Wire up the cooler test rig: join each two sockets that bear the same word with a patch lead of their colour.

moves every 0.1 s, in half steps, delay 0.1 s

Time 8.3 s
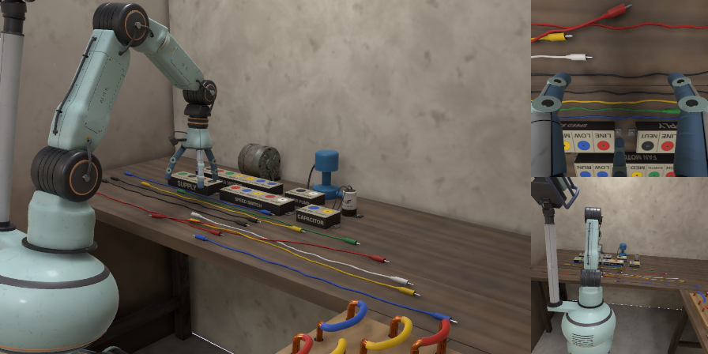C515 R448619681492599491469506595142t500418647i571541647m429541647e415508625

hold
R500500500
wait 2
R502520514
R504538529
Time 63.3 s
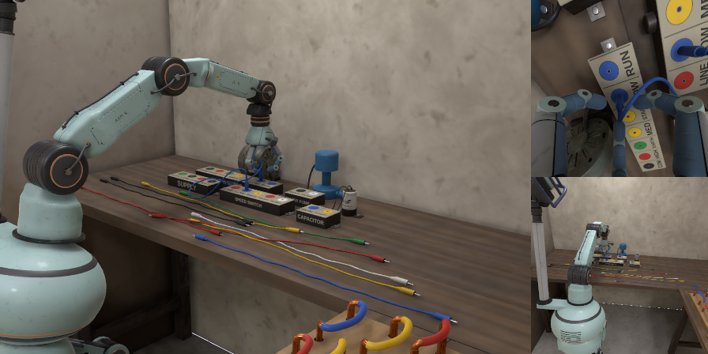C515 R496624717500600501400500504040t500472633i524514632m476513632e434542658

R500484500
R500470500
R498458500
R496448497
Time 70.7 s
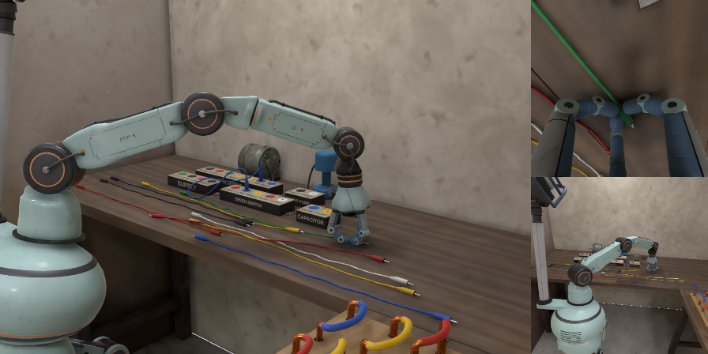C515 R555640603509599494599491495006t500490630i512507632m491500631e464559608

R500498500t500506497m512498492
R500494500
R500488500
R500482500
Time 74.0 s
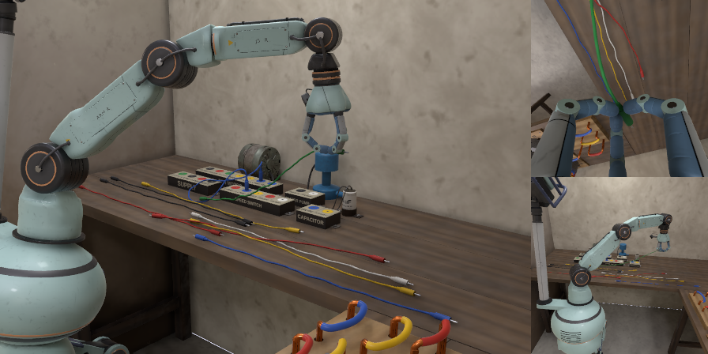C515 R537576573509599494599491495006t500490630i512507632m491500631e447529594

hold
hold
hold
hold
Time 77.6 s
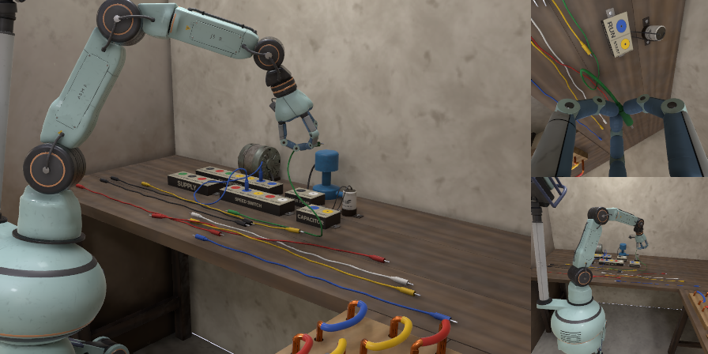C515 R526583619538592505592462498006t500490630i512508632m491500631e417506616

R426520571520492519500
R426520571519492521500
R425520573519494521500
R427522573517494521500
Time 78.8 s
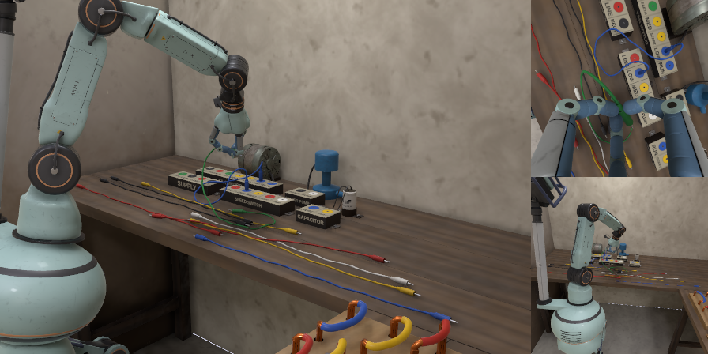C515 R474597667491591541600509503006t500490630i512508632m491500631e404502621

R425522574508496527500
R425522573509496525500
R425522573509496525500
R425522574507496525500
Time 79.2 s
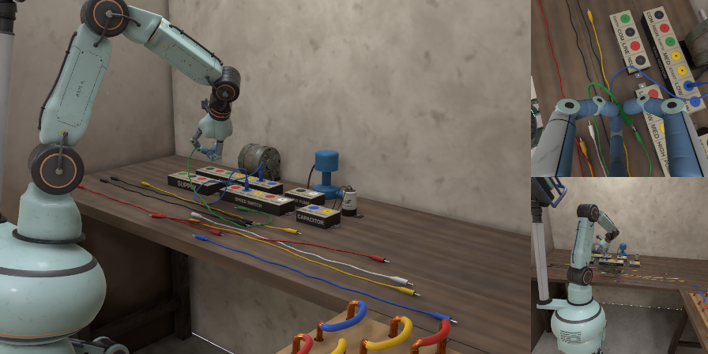C515 R457602683473585546596527506006t500490630i512508632m491500631e406503624

R425522576505498525500
R425522574505498525500
R425522574505498523500
R427522575503498523500
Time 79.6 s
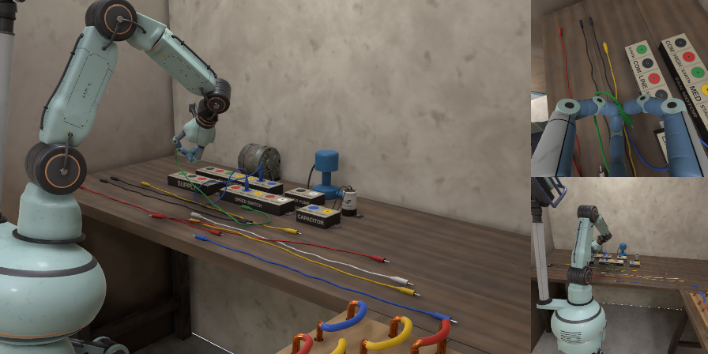C515 R440606699458577548590544509006t500490630i512508632m491500631e408506630

R425522576503498521500
R427522577503498521500
R433522578501498520500
R444522587500498518500
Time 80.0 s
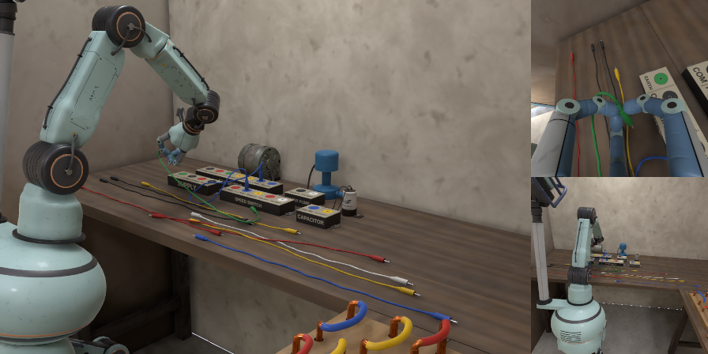C515 R423611715446569548582557511006t500490630i512508632m491500631e411510638

R477518594500498516500
R511514596500500514500
R537512582501500510500
R548514565501500506500
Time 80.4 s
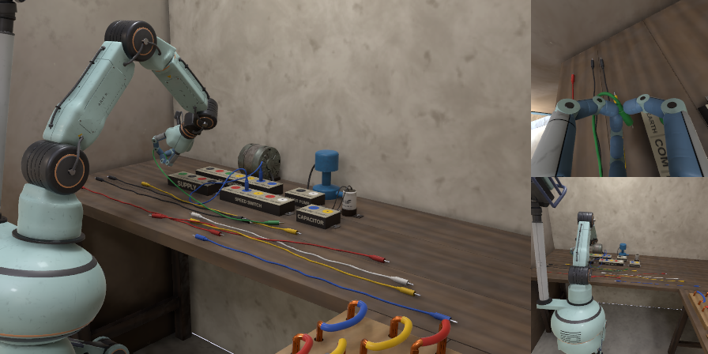C515 R417614734437562546574566512006t500490630i512508632m491500631e416520651

R539524542
R521530521
R509520507
hold
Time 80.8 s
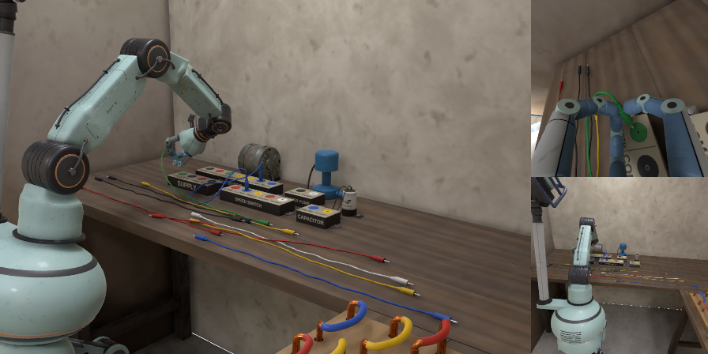C515 R424619744435560546572569512006t500490630i512508632m491500631e422530659

hold
hold
hold
R500506500
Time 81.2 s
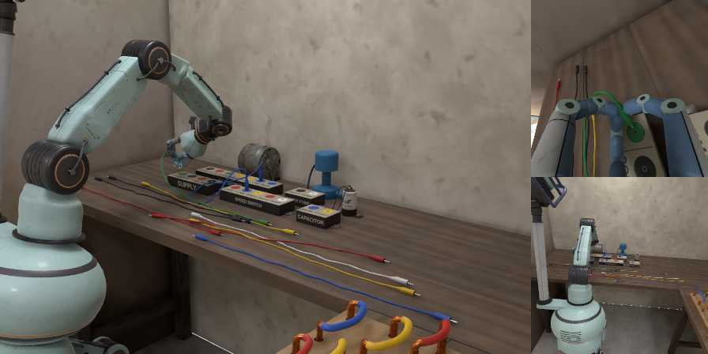C515 R424620744435560547572568512006t500490630i512508632m491500631e422531659

R502512498500502502500
R500512502
R495510505
R491508507
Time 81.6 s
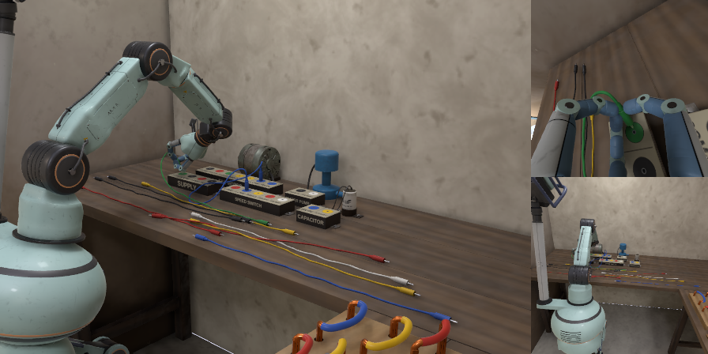C515 R424622744435560547571569511006t500490630i512508632m491500631e423532659

R491506507
R495504503
hold
hold
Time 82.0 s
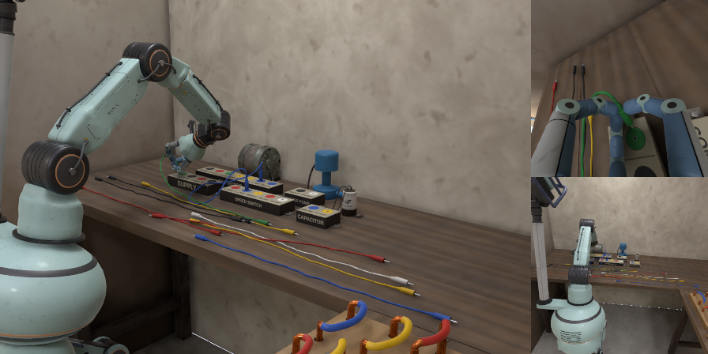C515 R423623746435560547572569511006t500490630i512507632m491500631e422533660

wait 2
R503500496
R507498495
R509498493
R507500493
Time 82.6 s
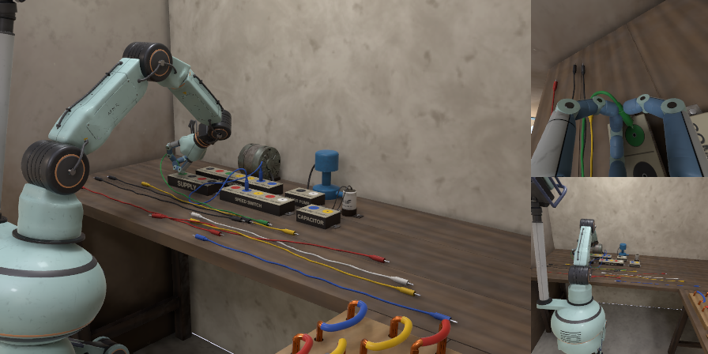C515 R424623745435560547572569511006t500490630i512508632m491500631e423532660

R505502495
R505502495
R507502495
R506502497
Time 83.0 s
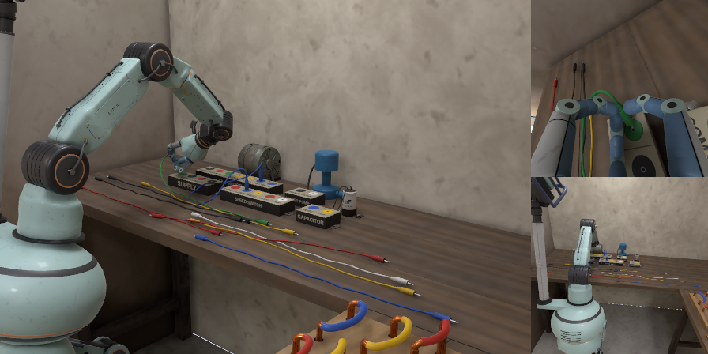C515 R425623743435560547571569511006t500490630i512507632m491500631e423532660

R502504498
R502504498
R505500497500500498500
R507498493501502494500
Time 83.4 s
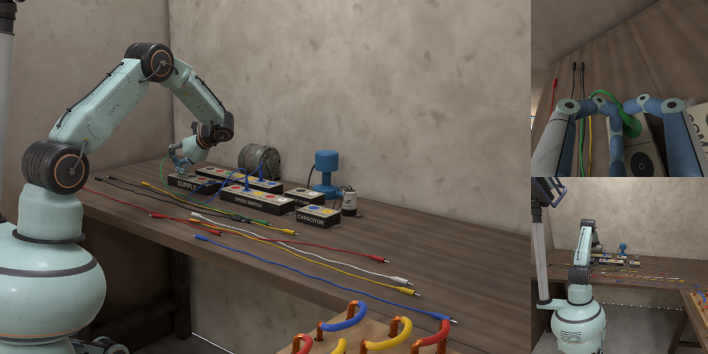C515 R426624743435560547572569511006t500490630i512507632m491500631e424533660

R507498491501504494500
R510498489501504494500
R512500489501506494500
R512500489499506494500
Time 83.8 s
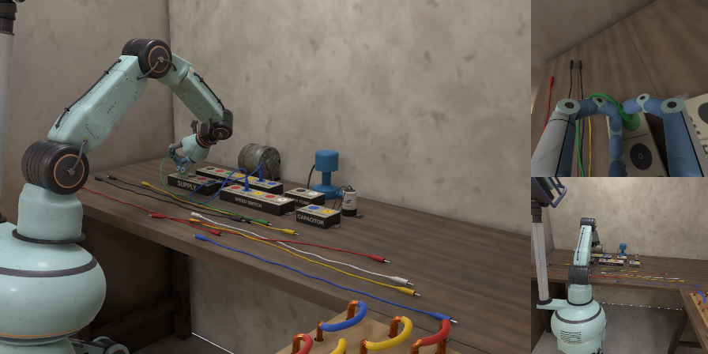C515 R427623741439562549575566510006t500490630i512507633m491499631e423530658

R512502489499504496500
R509502491498504498500
R507502495498504498500i485490490m513499492
R505502495498504498500
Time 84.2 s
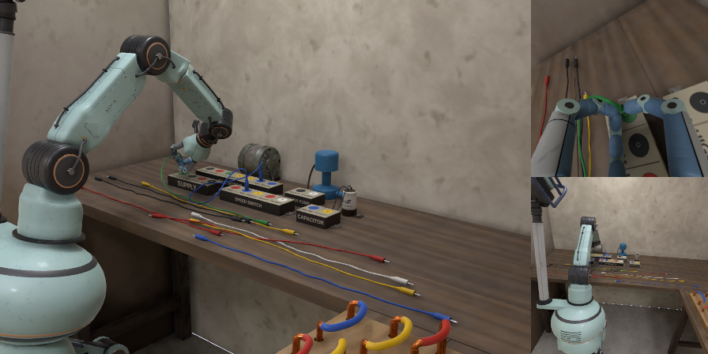C515 R430623739442564551577564507006t500490630i512508633m491498631e422528656

hold
R502504498
Rt500507496
hold
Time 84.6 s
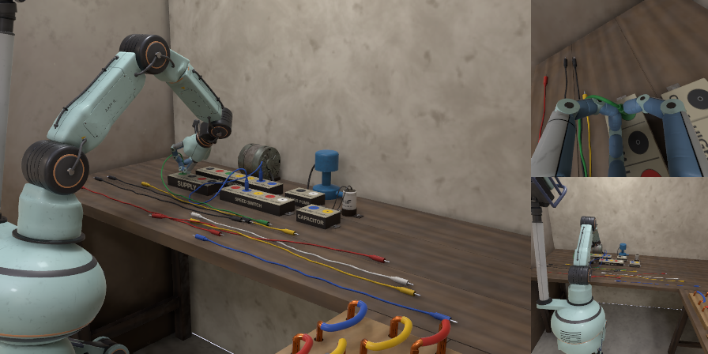C515 R430623739444564552577563506006t500490631i512508634m491498631e422527655

hold
R502506500
R502508500
R502508500
R500508498
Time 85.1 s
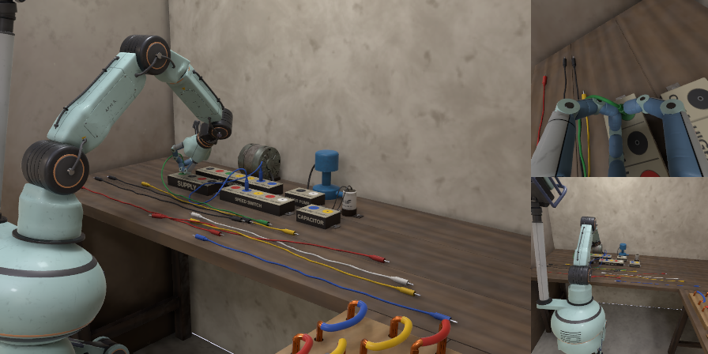C515 R430624739444564552577563506006t500490631i512508634m491498631e422528655

R500510498
R502512500
hold
hold
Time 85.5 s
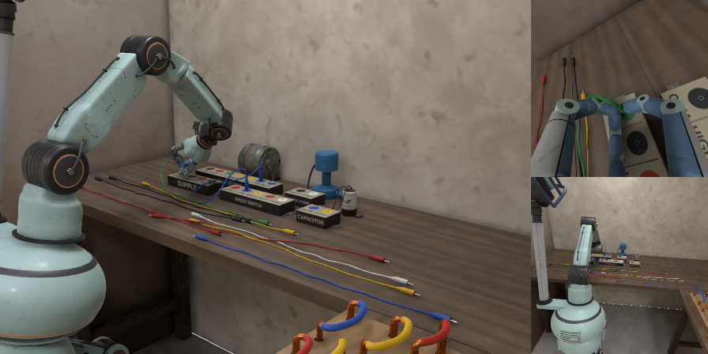C515 R430624739444564552577563506006t500489631i512508634m491497631e422528655

hold
R500506500t500507497i487491490m510498493
R500504500498500498500t500502499i493495494m503502497
R500502500487502488500t500496501i500499498m495506500
R500498502477502479500t500494502i503500499m493508501
R497494506470502472500i503501499m493508502
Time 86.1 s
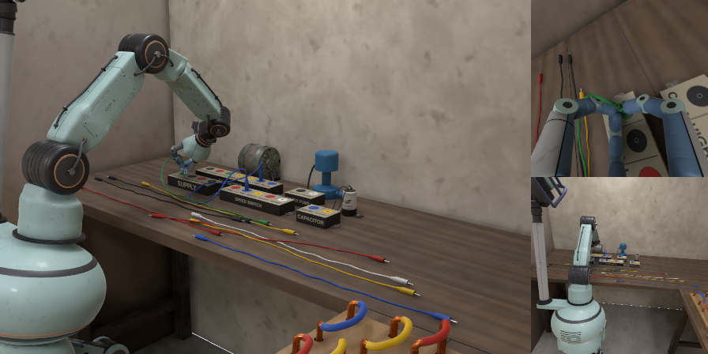C515 R431624739448571548581559501009t500486632i512507633m489501631e421527655

R497490506466504465500t500496501m497506502
R497488506463504463500m500504501
R499488506461504460500m501502500
R499490506461504460500
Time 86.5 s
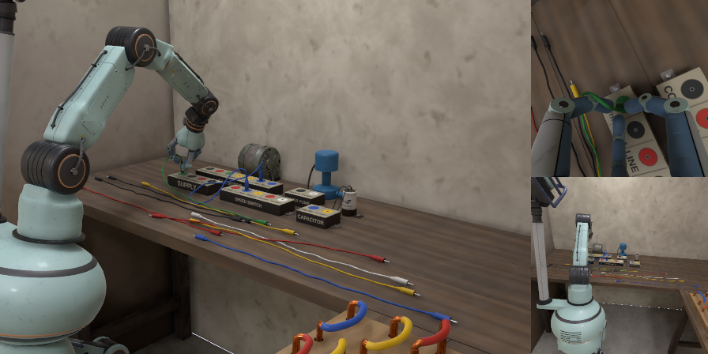C515 R431623739469591528593535487018t500483632i515508632m485508633e413522656

R499492506465504463500
R499494504468504465500
R500498502472504470500t500500501
R500500500484502484500
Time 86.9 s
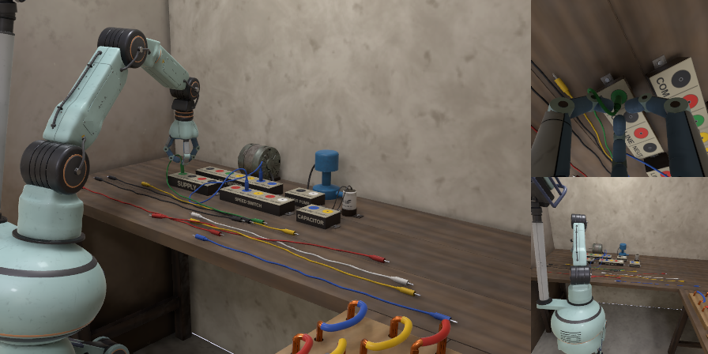C515 R431622740495600505598506480018t500482633i515508632m486508633e407523661

R500500500
Rt500501500
hold
hold
hold
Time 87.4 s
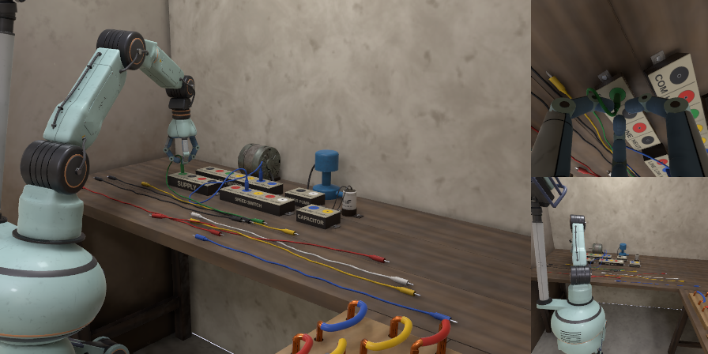C515 R431622740500600501598500479017t500483633i515508632m486508633e405525664

R496500501t500505499i496498500m504498500
R493502505
Rt500505500i496498500m504498500
Rt500501499i498499498m503498498
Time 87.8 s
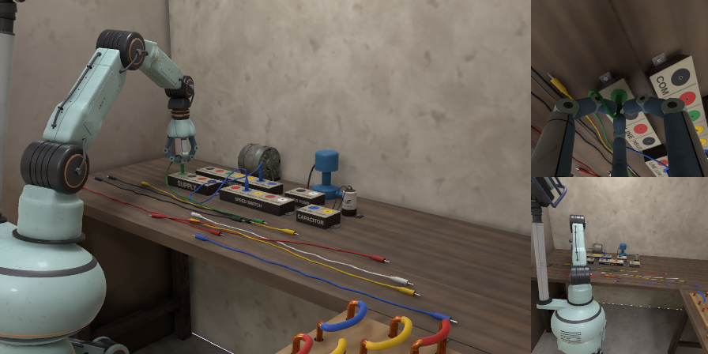C515 R431622740500600501598500479010t500488632i512507632m489507633e405525664

Rt500507495i490494493m510494492
Rt500502499i497498499m503498498
R500506500t500505497i494497496m507496495
R500512500t500507496i492495494m510494493
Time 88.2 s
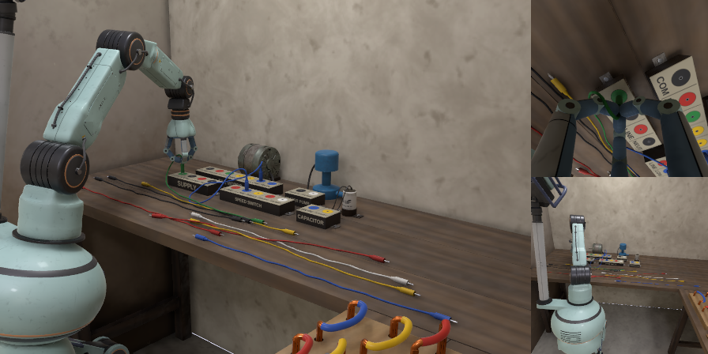C515 R431622740500600501598500479003t500490631i508504630m491505631e405525664

R500516500498500500500
R500522500t500508495i491495493m511493492
R500524502i490494492m512493491
R500524500t500509495
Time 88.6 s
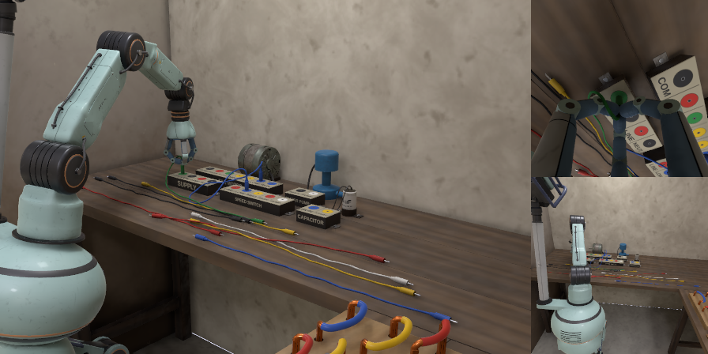C515 R431623740500600500598500479003t500491631i508505630m491505630e405526665

R500530502
R500534502t500510494i488493492m514492490
Rt500511493i487492490m516490488
Rt500512492i485491488m518489486
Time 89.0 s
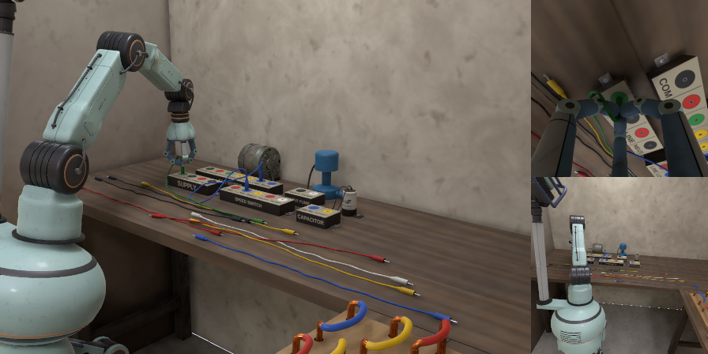C515 R430624740500600501598500479004t500491630i508505629m490507630e405526665

R500528502t500513492i484490487m519488485
Ri483490487
R500526502t500514491i483490486
R500516502
R500506502
R500500502
R500496502t500512491i485491487m518489485
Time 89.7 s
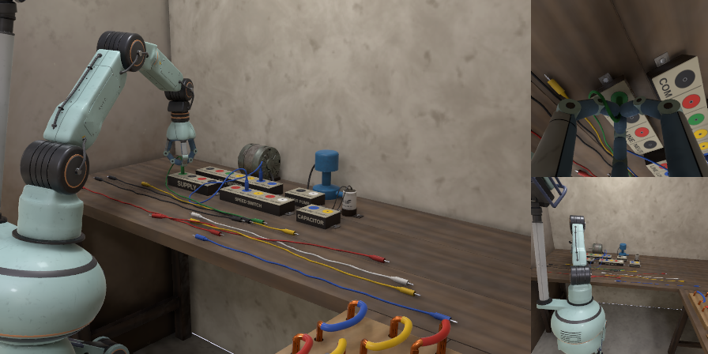C515 R430624740500600500598500479004t500491631i508505630m491507631e405526665

Rt500511492i486492489m516490487
Rt500509494i489493491m513491490
R500498500t500506496i492495495m510493493
Rt500504498i496497497m506495496
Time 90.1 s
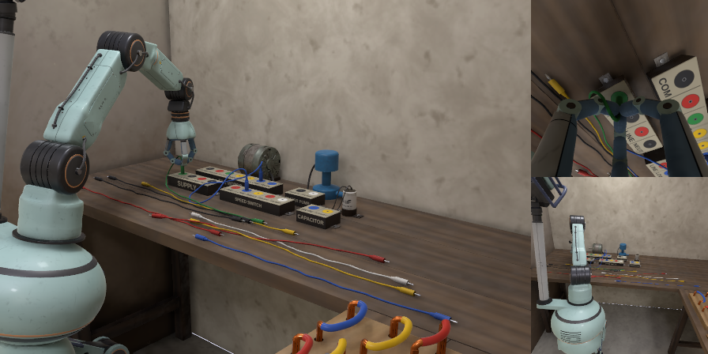C515 R430624740500600500598500479003t500491632i508504631m491506632e405526665

Rt500503498i497498498m506496497
Rt500498499i501501499m501499498
Rt500489500i510506500m492504499
Rt500483502i516509501m486508500
Rt500483501i514508502m486508501
Rt500487500m491505501
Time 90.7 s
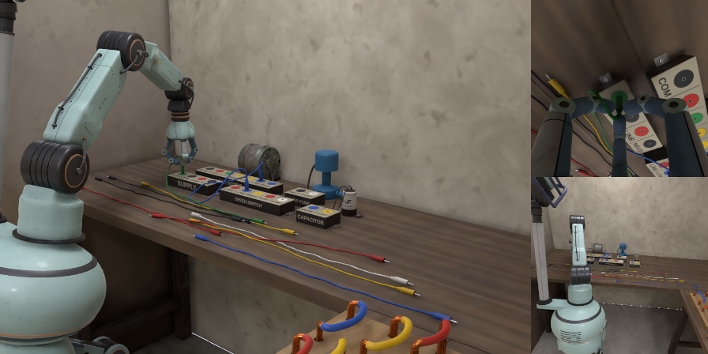C515 R430623740500600500598500479020t500481633i516509631m485509632e405526665

Rt500492499
hold
hold
hold
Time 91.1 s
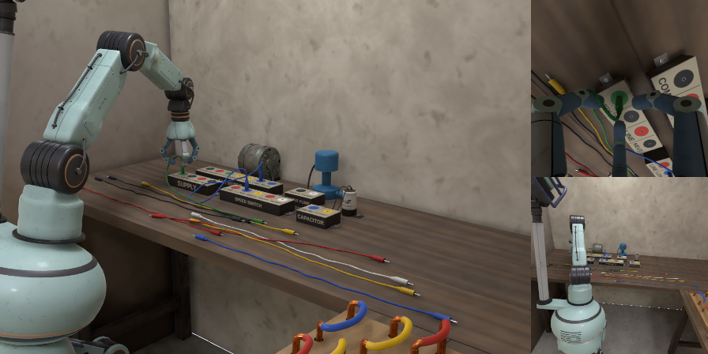C515 R430623740500600500598500479042t500468632i524514633m476514633e405526665

Rt500501501
Rt500502501
Rt500503501
hold
R500498500t500502500
R500492500
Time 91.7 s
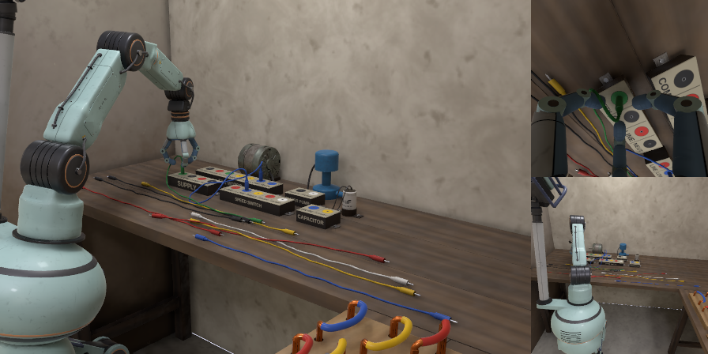C515 R430623740500600500598500479040t500471633i524514633m476514633e405526665

R500484500
R500470500
R500460500
R498448498
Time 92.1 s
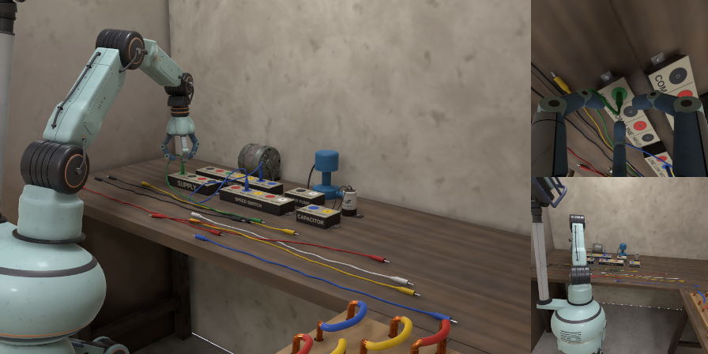C515 R430619740500600500598500479040t500471633i524514633m476514633e404525664

R495440495
R491438491
R488442486
R486450484
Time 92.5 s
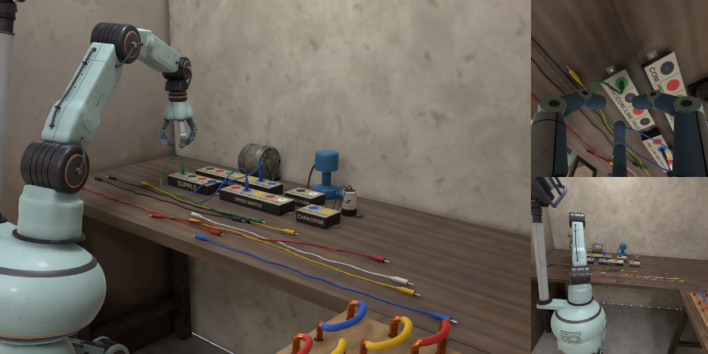C515 R429606739500600500598500479040t500471633i524514633m476514633e403520660

R486458484
R489472488
R493486493
hold
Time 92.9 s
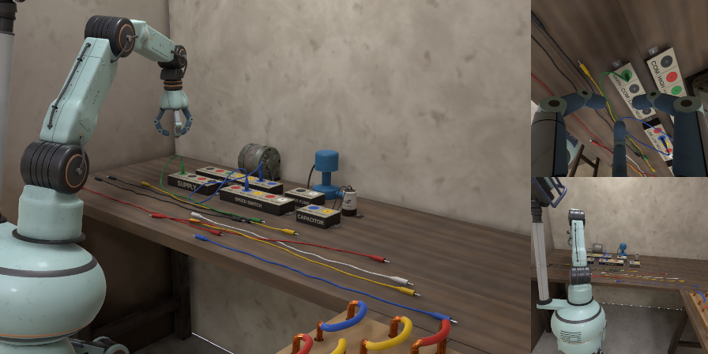C515 R426598736500600500598500479040t500472633i524514633m476514633e400516655

hold
R500500500
hold
R501500496t500496501i505503502m495503502
R511500475500496500500t500492507i513507512m488507512
R523500449500488500500t500476513i523513513m477513513
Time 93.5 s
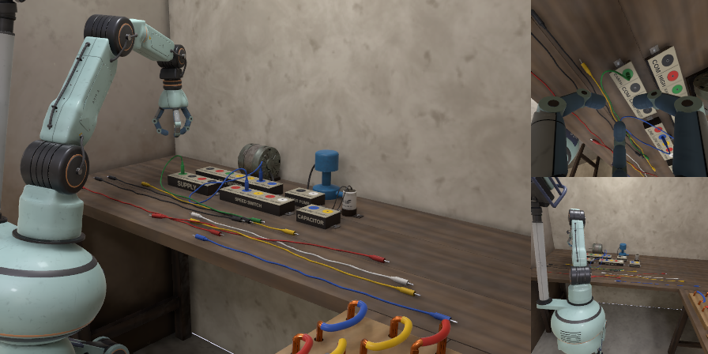C515 R426598735500600500598500480045t500469634i526515634m473516634e400515654

R534502426498476502500t500469511i531518509m469518509
R540502413496464501500t500464506i533520503m466519503
R543500409496456501500t500472501i524514500
R543500405495450503500t500481499
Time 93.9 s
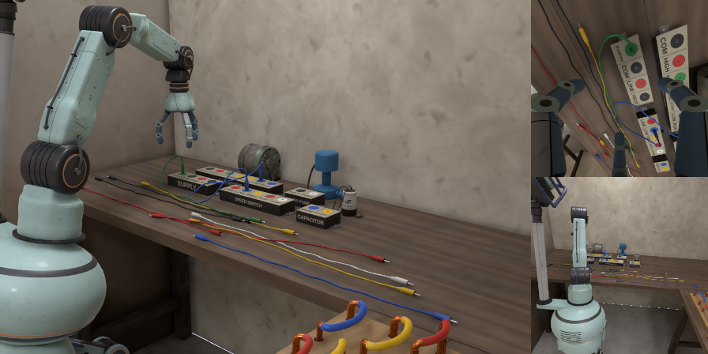C515 R434598718499600498600501501128t500431648i564537647m436537647e401509645

R545502405495446503500
R546502403495442503500
R546500403495438505500
R545500405495436505500
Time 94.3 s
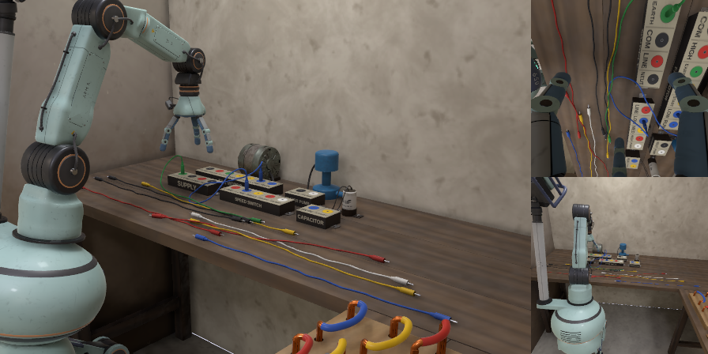C515 R444598697498600496591503541142t500418647i571541646m429541646e400504634

R545502405497436506500
R545504405497436508500
R546508403497436508500
R545514407499436508500
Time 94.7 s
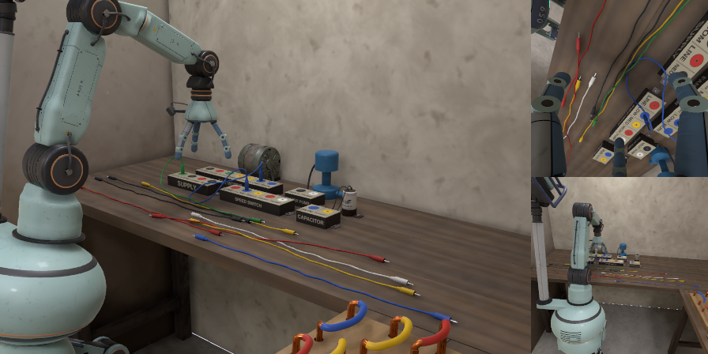C515 R454599676496600493561508579142t500418647i571541646m429541646e399501626

R543522409499438508500
R545530409501438508500
R544536413501442506500
R543542411501444506500
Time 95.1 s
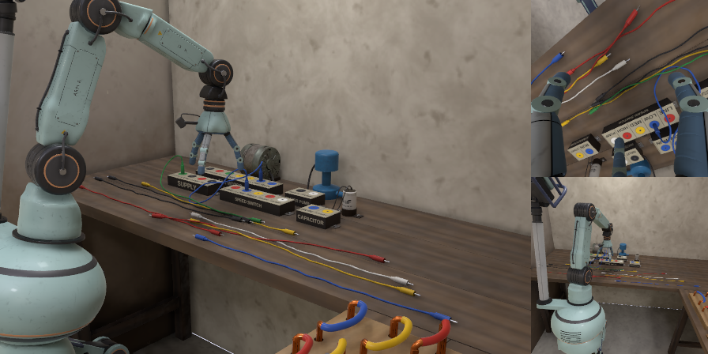C515 R464604656493599492519509598142t500418647i571541646m429541646e400501623

R543542411501448506500
R540544413501452506500
R539544423501460504500
R533542434502468502500
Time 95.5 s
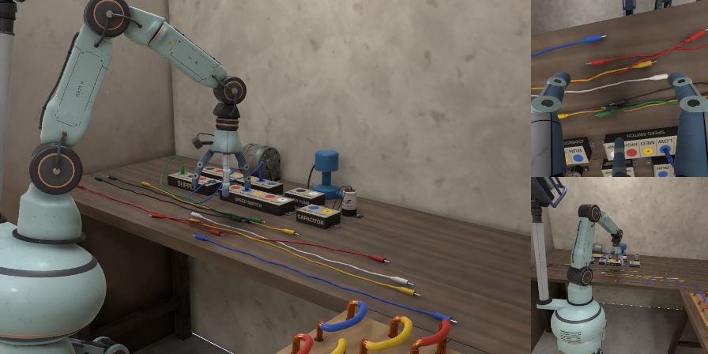C515 R473613637492599491481507598142t500418647i571541646m429541646e407503622

R523540451500480502500
R514534470500492500500
R508522485
hold
